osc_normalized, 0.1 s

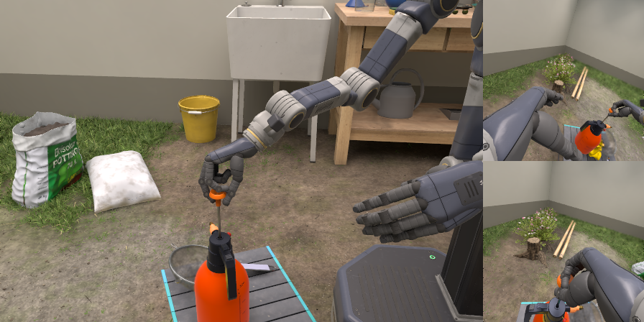R 579 237 707, 12 45 -88, 98 7 17, 1, tips 13 28 125, 19 33 96, 2 56 126, -9 33 67, -20 34 62. L 290 416 837, 58 -56 -59, -71 -71 -2, 96, tips 15 12 123, 21 -106 124, 4 -106 125, -13 -107 122, -28 -104 102. Camera 451 955 1165, 9 -89 -45, -99 -11 0

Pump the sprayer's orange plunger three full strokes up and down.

[0.001, -0.002, -0.050, 0.000, 0.000, 0.000, 1.00, 0.000, 0.000, 0.000, 0.000, 0.000, 0.000, 0.000, 0.000, 0.000, 0.000, 0.000, 0.000, 0.000, 0.000, 0.000, 0.000, 0.000, 0.000, 0.000, 0.000, 0.000, -1.00, 0.000, 0.000, 0.000, 0.000, 0.000, 0.000, 0.000, 0.000, 0.000, 0.000, 0.000, 0.000, 0.000, 0.000, 0.000]
